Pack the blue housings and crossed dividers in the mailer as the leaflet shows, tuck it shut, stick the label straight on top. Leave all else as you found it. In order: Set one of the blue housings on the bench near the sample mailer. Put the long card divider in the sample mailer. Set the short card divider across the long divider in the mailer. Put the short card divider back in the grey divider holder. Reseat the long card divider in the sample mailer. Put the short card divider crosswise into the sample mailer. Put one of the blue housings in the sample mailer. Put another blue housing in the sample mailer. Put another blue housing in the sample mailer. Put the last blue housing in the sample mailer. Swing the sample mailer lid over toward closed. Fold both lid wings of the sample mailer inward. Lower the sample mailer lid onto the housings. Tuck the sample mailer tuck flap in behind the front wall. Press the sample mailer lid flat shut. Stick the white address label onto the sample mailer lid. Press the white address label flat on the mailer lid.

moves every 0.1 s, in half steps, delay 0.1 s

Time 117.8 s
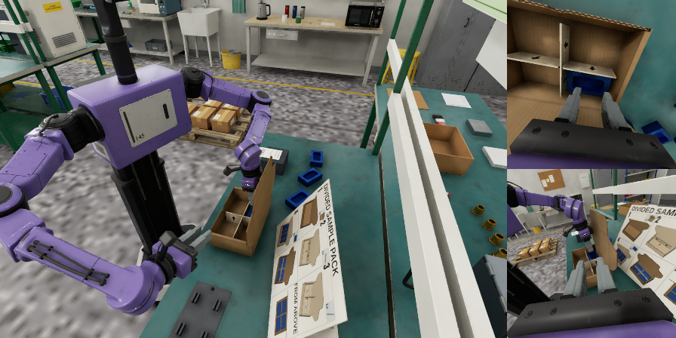C539 R468640362549526583586500450022e367602347 L502679435512599496531500595039e507620523

L533464661502496501500e476456659
L545478667502494501500e460452665
L565490663502492501500e447450657
L583498653502492501500e440450638
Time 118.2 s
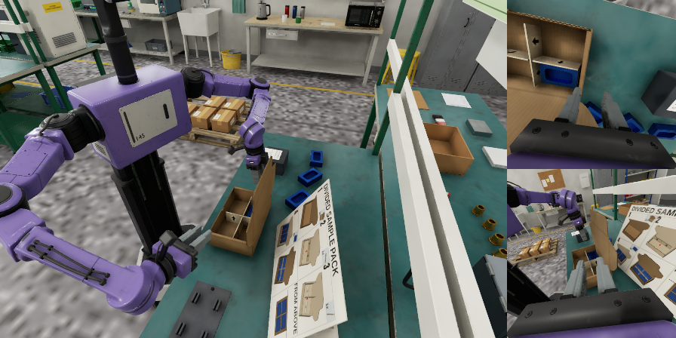C539 R468640362549526583586500450022e367602347 L507673458512599496529501596039e502614547

L602506642502492501500
L617512631
L628518621
L636520614500496500500
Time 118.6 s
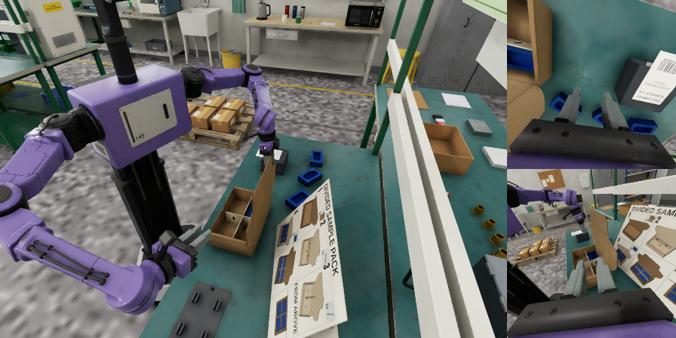C539 R468640362549526583586500449022e367602347 L522674479512599496525501597039e494607562

L639522609
L641522606501496498500
L643524602
L644524601
